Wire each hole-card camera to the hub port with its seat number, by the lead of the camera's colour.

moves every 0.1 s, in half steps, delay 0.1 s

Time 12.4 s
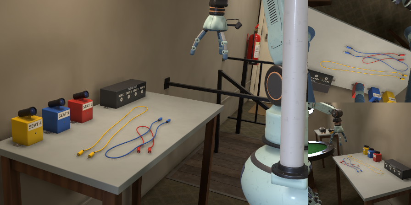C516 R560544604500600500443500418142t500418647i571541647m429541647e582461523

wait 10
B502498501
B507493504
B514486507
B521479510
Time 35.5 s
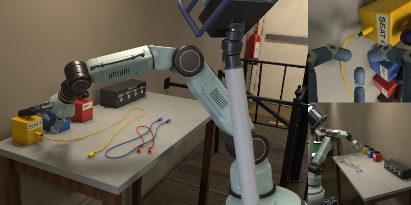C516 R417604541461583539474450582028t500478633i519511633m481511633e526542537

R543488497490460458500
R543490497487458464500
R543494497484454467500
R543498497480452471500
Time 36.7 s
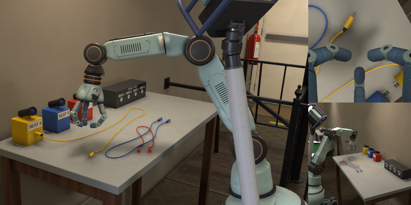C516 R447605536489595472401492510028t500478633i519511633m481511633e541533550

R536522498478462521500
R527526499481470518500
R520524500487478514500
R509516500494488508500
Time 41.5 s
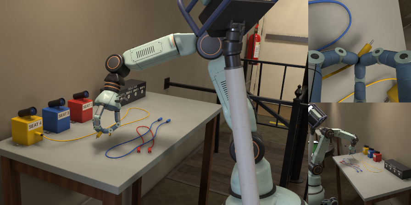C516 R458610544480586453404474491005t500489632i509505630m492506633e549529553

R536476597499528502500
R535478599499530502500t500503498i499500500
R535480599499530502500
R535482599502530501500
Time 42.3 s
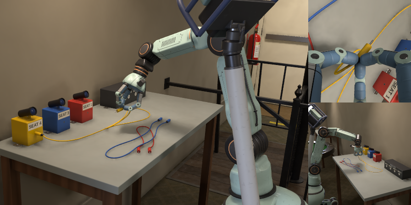C516 R474601591457584467412470538005t500489632i509505630m492506633e561525553

R535494599501534503500
R535496599499534502500
R534498600499534502500
R534500600501534503500
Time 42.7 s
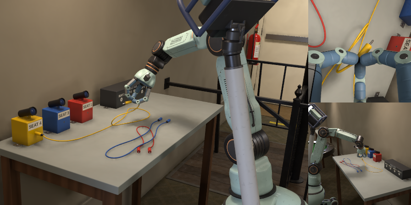C516 R481600613448583478426469559005t500489632i509505630m492506633e561526557

R535502599501534503500
R535504599499534502500
R533504598501534503500
R535506599501534503500
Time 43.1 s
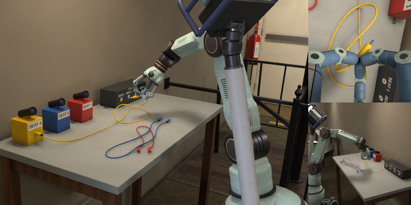C516 R489600636443582492444468577005t500489632i509505630m492506633e559528564

R533506598501534503500
R533508598499532502500
R533510598499532502500
R533514598501532503500
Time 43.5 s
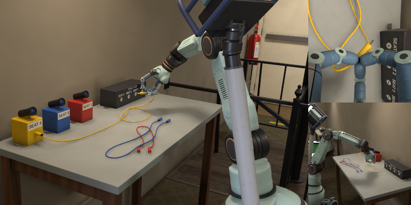C516 R497602658441581506465469588005t500489632i509505630m492506633e559532574

R533516598501532503500
R533518598501532503500
R533520598501530503500
R532522597501530503500
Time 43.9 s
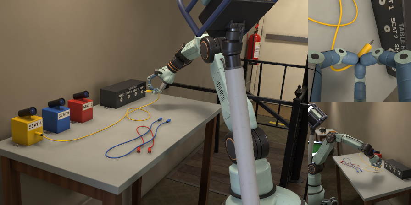C516 R504606680443580519487468594005t500489632i509505630m492506633e559538585

R531524599501530503500
R527526597501526503500
R520528589501524503500
R512528577501520503500
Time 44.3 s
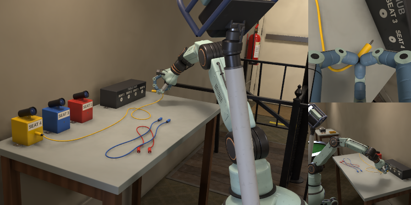C516 R510612702446579530507469595005t500489632i508505630m492506633e560548599

R497526557501514503500
R486524537502510501500
R488514517
R496504505t500502499m503497498
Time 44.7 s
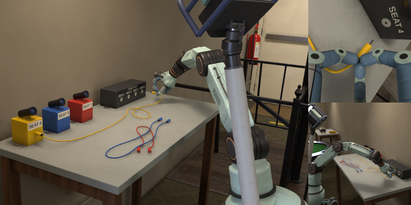C516 R509617711448578534515469594005t500489632i508505630m492506633e559555605

hold
hold
R483498504500502500500t500503499
R467494510t500502499i501500501
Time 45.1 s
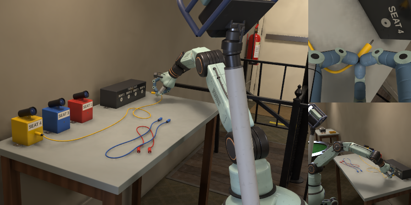C516 R508616711448578535515468594004t500489632i508505630m492505633e559554605

R460494511498502499500
R463496510t500502499i500500501
R474498510500502500500
R483502510
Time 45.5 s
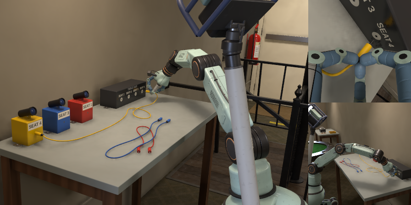C516 R500615714449579535516469594004t500489633i508504631m492506633e555560608

R489506510t500503498m504497497
R493510510
R495510511
R496510509501500503500
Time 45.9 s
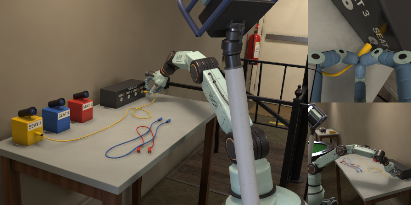C516 R498617716449579535517469594003t500489633i507504630m492506633e555564611

R496504505505500509500
R496498498509500515500
R497496497510500517500t500504498i499500500m505496496
R496498498510500517500
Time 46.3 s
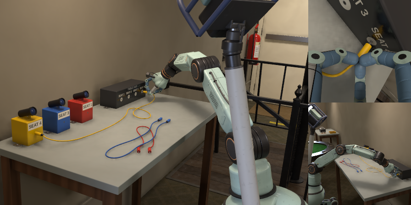C516 R498617716442572539520466592003t500489632i507504630m492506633e556560609

R498500499506500511500
hold
R497500501
hold
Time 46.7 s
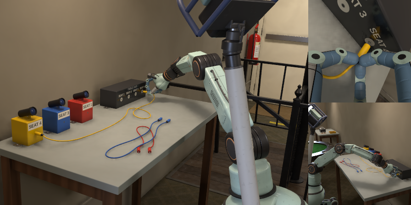C516 R497617716439568541521465591003t500490632i507504630m492506633e556559608

Rt500505497i498498498m507495494
R493500501t500509494i493496494m512492490
R488502503t500513491i489493490m517489485
R485502504i489494491
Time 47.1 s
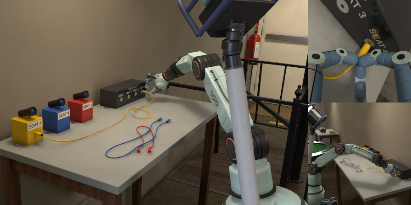C516 R497617716439568540521465591001t500490632i505503629m492507633e556559608

R484500506
R482500507m517488484
R481502509
R483500508
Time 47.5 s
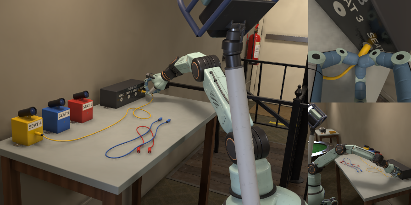C516 R495617717439568540521465591001t500490632i504502628m492506633e555561609

R478500510
R478502510502500501500
hold
hold
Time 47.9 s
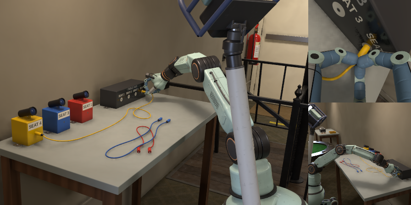C516 R495617717439568541521465591001t500489631i504502628m491505633e555561609

R489502504t500513493i493496495m516490487
R498502499t500510495i496498497m513492490
R501502498t500508496i498499499m510493492
R503502497t500506497i499500500m509494494
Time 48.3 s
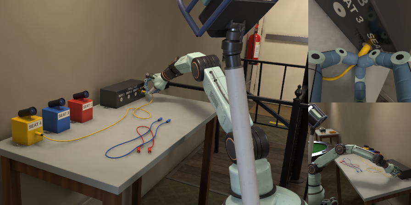C516 R495617717439568541521464591001t500490632i505502629m492506633e555560608

R503500497t500502498i502501501m504496495
R503500497t500494500i508505503m495501498
R503500497t500488502i513508503m489504499
R506498496t500488501m488505501
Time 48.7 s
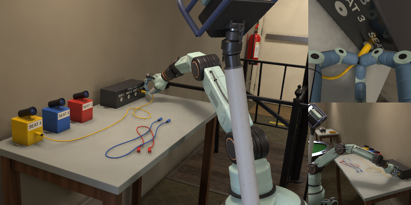C516 R496617716439568541521464591013t500484633i512507631m488507632e556559608

R506494496m492504501
R509490495t500498499m497502500
R512486492
R514484493
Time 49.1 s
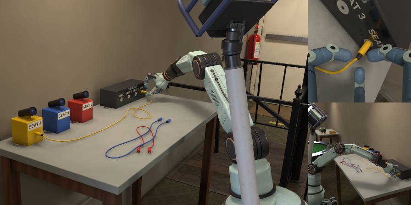C516 R498615715439568541521464591028t500478633i519511632m481511632e557557606

R509488495
hold
hold
R503482484490502498500
